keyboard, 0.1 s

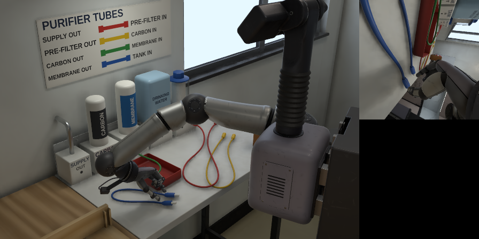R -66 727 1034, 65 71 -26, 37 0 93, 19, tips 13 17 104, 13 61 105, 5 37 62, -9 34 55. Base. Camera 767, 0 42 91, 100 1 0

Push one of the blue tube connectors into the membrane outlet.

> d3 f5 s1 l1
